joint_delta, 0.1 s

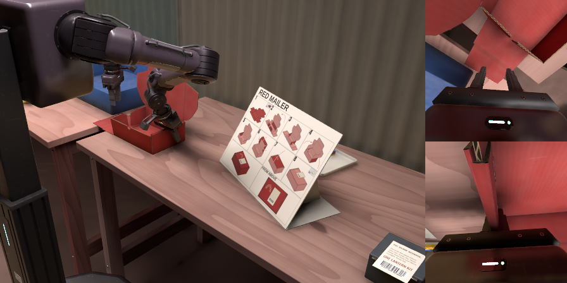R joints 70 27 -106 97 -56 -44 155, 477 -75 27, 43 -2 -90, 5 100 0, 9. L joints 93 50 -114 102 -69 -3 80, 451 247 107, 0 0 -100, -87 -48 0, 44. Torso joints 855. Base. Camera -517 -1087 724, 69 57 -45, 64 -77 1

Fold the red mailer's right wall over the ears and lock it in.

R489495484481534498480499 L498523499487502503540500 T499 B500500500
